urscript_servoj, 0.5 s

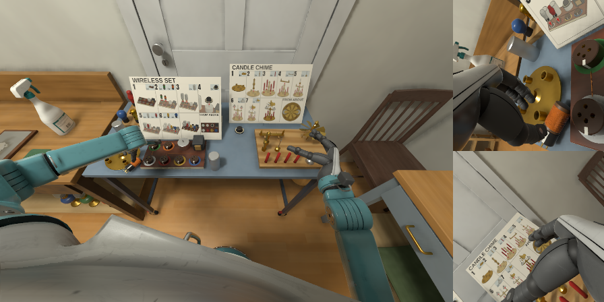R joints -2 15 -16 125 -4 -28 107, 491 -120 261, 61 79 -6, 79 -61 -6, 96, tips 15 -12 123, 21 106 124, 4 106 125. L joints 20 64 -40 100 17 -90 87, 380 536 69, -23 24 -94, -51 -85 -9, 37, tips 15 -21 124, 21 -73 125, 5 -73 125. Torso joints 358. Base. Camera 122 21 626, 58 17 -80, 28 -96 0
servoj([-0.0420, 0.2663, -0.2822, 2.1738, -0.0720, -0.4877, 1.8652]) # right
rq_move(0) # right
set_thumb([0.015, -0.012, 0.123]) # right
set_index([0.021, 0.106, 0.124]) # right
set_middle([0.004, 0.106, 0.125]) # right
servoj([0.3479, 1.1163, -0.6910, 1.7459, 0.2908, -1.5736, 1.5114]) # left
rq_move(156) # left
set_thumb([0.015, -0.021, 0.124]) # left
set_index([0.021, -0.073, 0.125]) # left
set_middle([0.005, -0.073, 0.125]) # left
set_torso([0.358])
set_base([0.000, 0.000, 0.0000])

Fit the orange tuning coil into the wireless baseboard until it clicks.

servoj([0.3201, 1.0536, -0.7200, 1.6446, 0.2256, -1.4887, 1.5318]) # left
